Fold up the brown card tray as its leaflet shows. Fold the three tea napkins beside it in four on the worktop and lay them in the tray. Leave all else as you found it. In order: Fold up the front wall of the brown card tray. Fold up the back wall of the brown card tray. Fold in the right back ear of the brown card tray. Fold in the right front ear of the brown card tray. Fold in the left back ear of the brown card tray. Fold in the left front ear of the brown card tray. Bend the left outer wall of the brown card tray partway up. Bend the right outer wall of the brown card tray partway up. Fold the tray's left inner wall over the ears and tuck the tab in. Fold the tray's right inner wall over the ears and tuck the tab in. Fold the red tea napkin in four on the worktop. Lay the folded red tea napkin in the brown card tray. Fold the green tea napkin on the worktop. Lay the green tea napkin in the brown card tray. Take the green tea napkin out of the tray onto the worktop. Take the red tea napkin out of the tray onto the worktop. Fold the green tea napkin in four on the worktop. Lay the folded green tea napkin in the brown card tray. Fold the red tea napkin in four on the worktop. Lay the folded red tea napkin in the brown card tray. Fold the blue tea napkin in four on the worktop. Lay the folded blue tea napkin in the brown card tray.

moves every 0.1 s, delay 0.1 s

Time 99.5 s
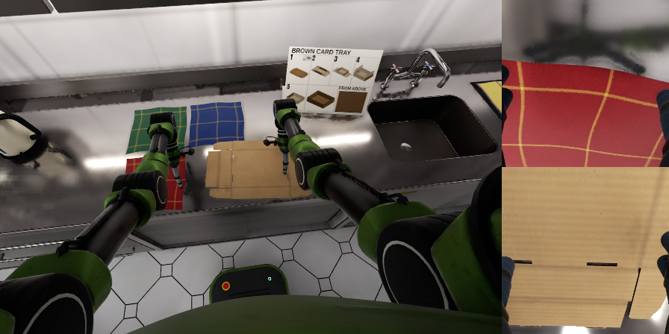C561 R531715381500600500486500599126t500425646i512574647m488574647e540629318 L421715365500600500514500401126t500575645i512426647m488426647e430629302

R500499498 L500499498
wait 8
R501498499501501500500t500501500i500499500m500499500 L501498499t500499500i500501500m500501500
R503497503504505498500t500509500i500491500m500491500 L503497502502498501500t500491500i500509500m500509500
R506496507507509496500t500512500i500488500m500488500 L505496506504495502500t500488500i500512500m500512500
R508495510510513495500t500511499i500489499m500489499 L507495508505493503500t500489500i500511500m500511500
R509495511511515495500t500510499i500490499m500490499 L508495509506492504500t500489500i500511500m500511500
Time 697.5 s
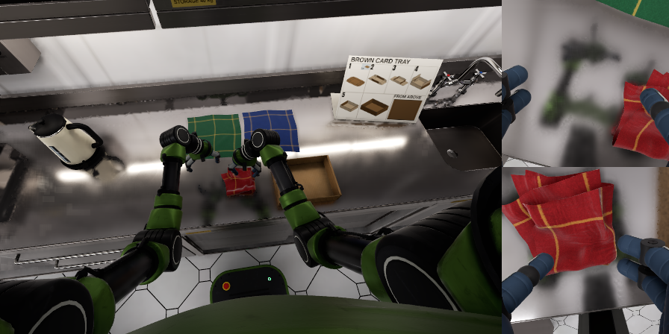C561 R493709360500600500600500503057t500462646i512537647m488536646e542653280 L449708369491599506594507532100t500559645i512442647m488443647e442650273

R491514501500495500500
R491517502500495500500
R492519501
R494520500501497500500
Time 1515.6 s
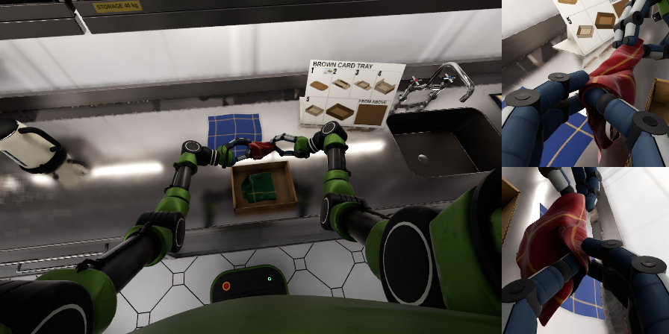C561 R520695387406517530501415552000t500492646i512505648m488505648e556646297 L494695386577521560556524420000t500506647i512495648m488495648e439645287

R502508478508496496500 L502508478505510504500
R503506473509495496500 L503506473506511504500
R503507469509495495500 L503507470506511504500
R504507469510495495500 L503508469507512505500
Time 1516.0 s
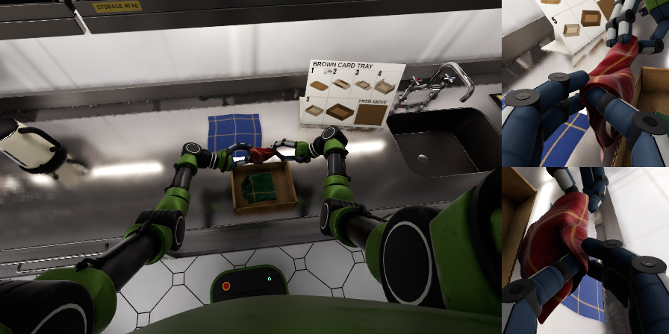C561 R521698382406519528496411546000t500492646i512505648m488505648e555649293 L494698381582521554547530417000t500506647i512495648m488495648e439645287

R503508471511495493500 L503508471509512507500
R503509473512494491500 L503509473511513510500
R503510475512494490500 L503511475513514512500
R503511475512494489500 L503512476514514513500
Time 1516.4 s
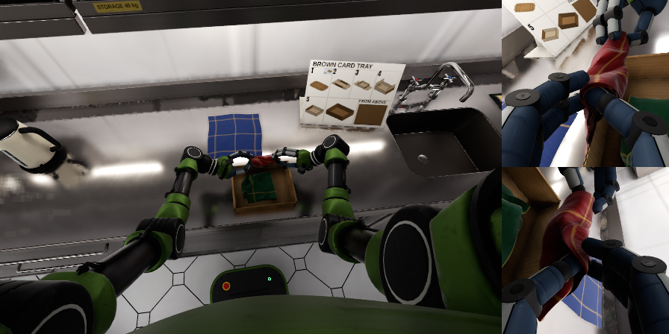C561 R522701373406522525487407536000t500492646i512505648m488505648e554652283 L496701372587522545534540415000t500506647i512495648m488495648e439647283

R502512476512494489500 L502512477514514514500
R502512477513494488500 L502511478515514514500
R502511478513493488500 L502511479515514514500
R502510480512494488500 L503510479515514514500
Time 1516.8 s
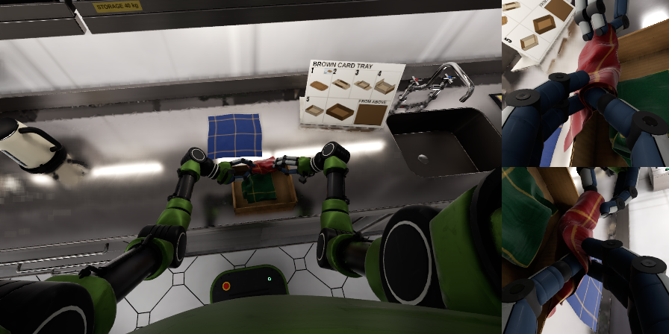C561 R523705366407531522474406522000t500492646i512505648m488505648e552655275 L496705365589529535514557419000t500506647i512495648m488495648e440649279

R502509481510494489500 L502509481516514514500
R501508482509494489500 L502508482517513514500
R501507484509494489500 L502507484517513513500
R501506484508495489500 L502507484517513513500
